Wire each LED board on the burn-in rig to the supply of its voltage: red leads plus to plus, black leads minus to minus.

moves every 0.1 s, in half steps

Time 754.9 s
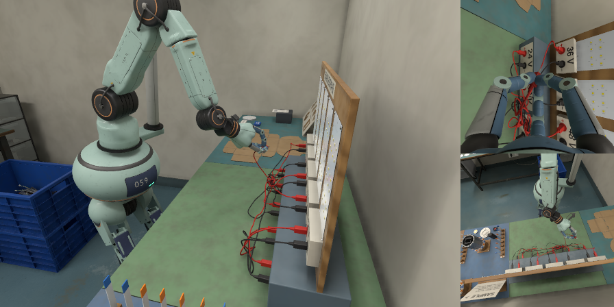C523 R527592474573554542567458439004t500489646i503502642m489509646e445480460

R540494474501536496500t500517490i488493491m521484484
R541498477501536496500t500519489i486492489m523482482
R542502479501536496500
R545508483500536494500
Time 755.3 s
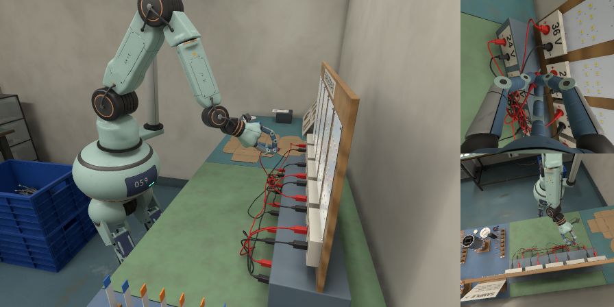C523 R536592468583551522547457423003t500489646i503502642m490509646e447481463

R545512483500538494500i487492490
R542514486500536496500
R538514491500536496500
R533516493500538496500
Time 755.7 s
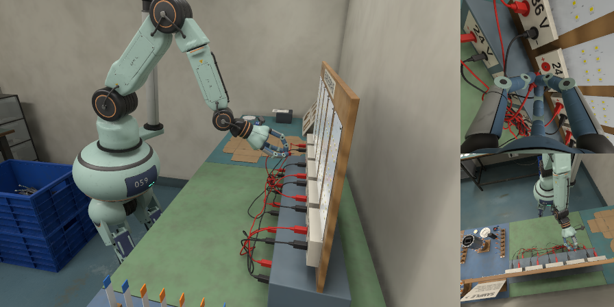C523 R546594464588548498522456413003t500489646i503502642m490509646e454485468

R527514495498536495500
R522512500498536495500
R516508502499534497500t500518489i488493491
R507504503499522497500
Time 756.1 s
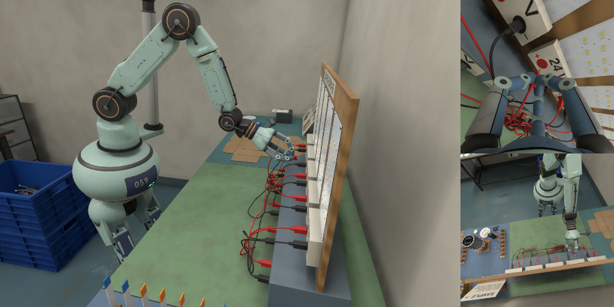C523 R550597463585546475498456410003t500489646i503502642m490509646e459489475

R504502501
hold
hold
R513500500500504504500
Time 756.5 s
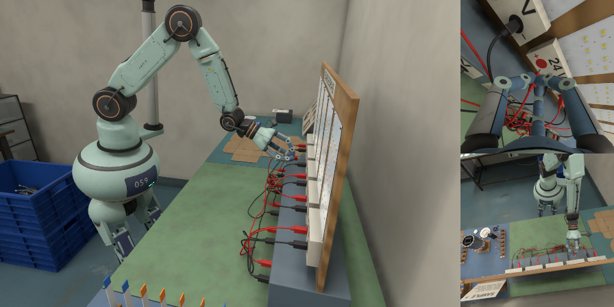C523 R551597463585545472494455411003t500489646i503502642m490509646e460490477

R523500500502506507500t500521487i485491488m525480479
R524500498t500523485i483490486m527479476
R518500496m528479476
R517502494
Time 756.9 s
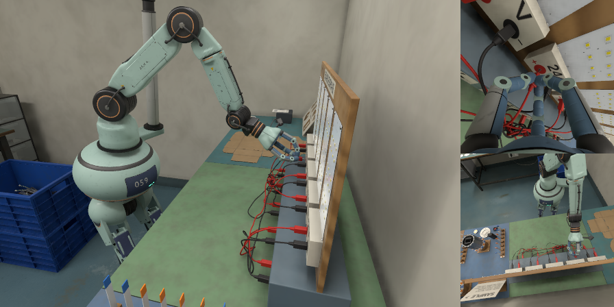C523 R555597462582548470493456411002t500489646i502501641m490509646e461491477

R522502493m528479475
R526504493
R526504493
hold
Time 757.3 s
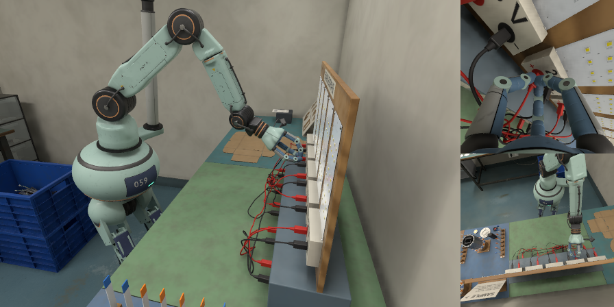C523 R558597462582548470493456411002t500489645i502501641m489509646e462493477

Ri482489485m528481477
R505504498
R498504499
R498504499
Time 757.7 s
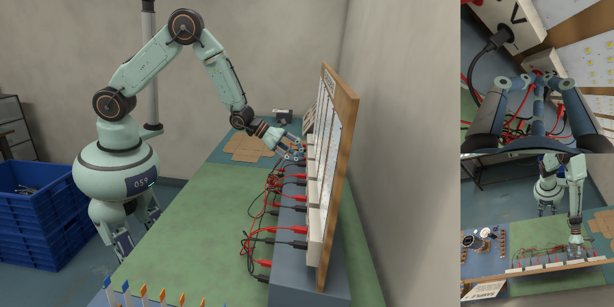C523 R558597461583548470493456411002t500489645i502501641m490509646e462492477

R498502499i481489483
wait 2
R501502498t500512493i490494492m515489490
R503502499t500499500i499500500m501500500
Rt500498500i502501500m498501500
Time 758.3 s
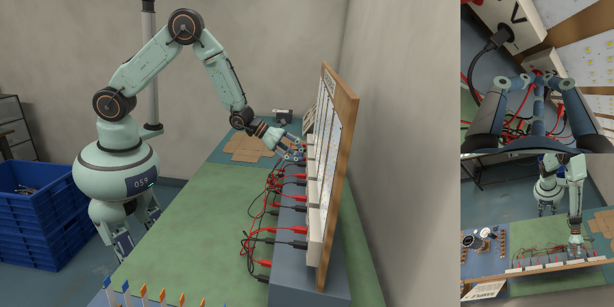C523 R558597461583548470493456411004t500488646i502502641m489510646e462492477

R498498499t500496500i504502501m497502500
R483490504501502503500t500491500i512507502m492503500
R464478510504506508500t500489500i514508504m490502500
R442466519504506508500t500492501i512507504m494500501
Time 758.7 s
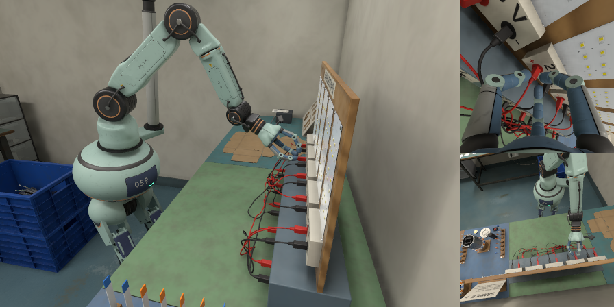C523 R553594463580551469492457410024t500478646i513508644m481513646e459489478

R427458524504506508500t500494501i510506503m495501500
R420454525505506510500t500495501i509505502m495501500
R420452525505506510500t500496500
R420452525504506508500m497501500
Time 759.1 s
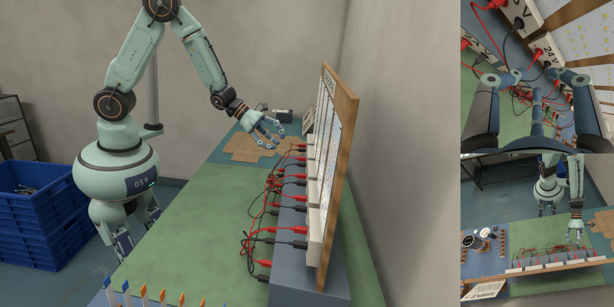C523 R535584468575557467491459409038t500472647i523513647m476513646e445476481

R419452527504506508500
R424454527505506508500
R431456525505506508500
R445466520504504508500
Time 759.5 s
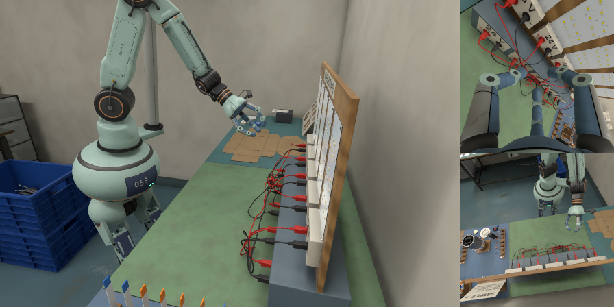C523 R519574474571562466490461408040t500472646i524514647m476514647e426466482

R461476513504504508500
R481488506
hold
hold
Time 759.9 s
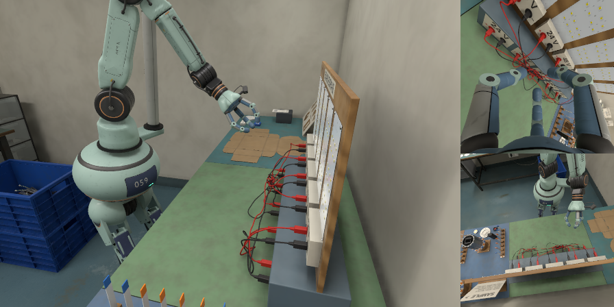C523 R515572475569564466489462408040t500472646i524514647m476514647e420464481

R500500500
hold
hold
hold
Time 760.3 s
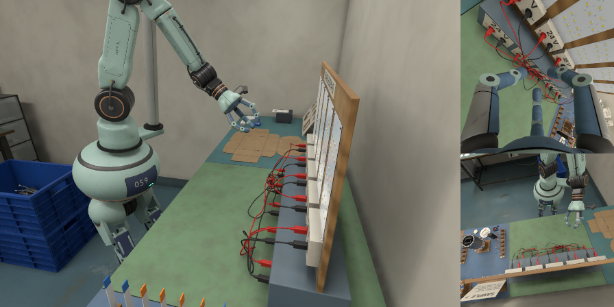C523 R515572475569564466489462408040t500472646i524514647m476514647e420464481

hold
hold
hold
hold
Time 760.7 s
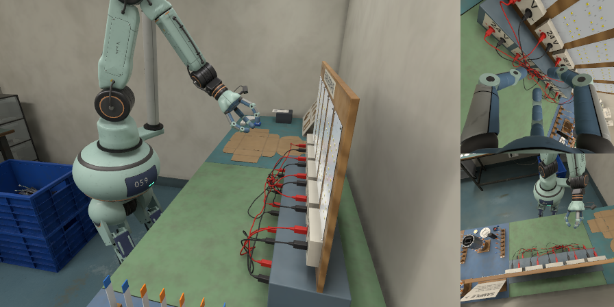C523 R515572475569564466489462408040t500472646i524514647m476514647e420464481

hold
hold
hold
hold
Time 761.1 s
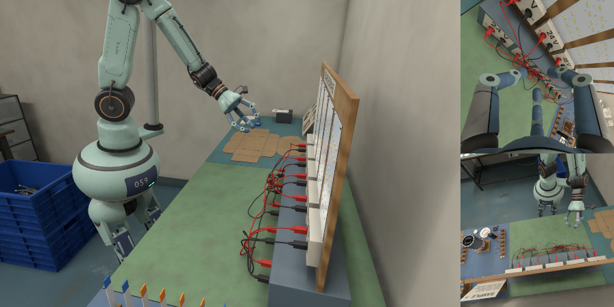C523 R515572475569564466489462408040t500472646i524514647m476514647e420464481

done
